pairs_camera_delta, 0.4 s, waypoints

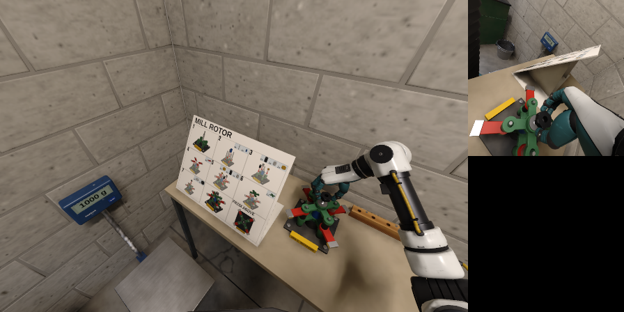R 313 136 624, 1 76 65, -95 -20 25, 30, tips 15 22 124, 24 68 125, 6 68 125, -10 43 56, -22 42 51. Base. Camera 696, 0 -76 -65

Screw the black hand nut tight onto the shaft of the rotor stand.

position x=+0 y=+10 z=+8 grip=-15 thumb thumb_x=+1 thumb_y=+9 thumb_z=-2 index index_x=-1 index_y=-4 index_z=-1 middle middle_x=+0 middle_y=-4 middle_z=-1 ring ring_x=+0 ring_y=+0 ring_z=+0 little little_x=+0 little_y=+0 little_z=+0 | base forward=+0 left=+0 turn_left=+0.0
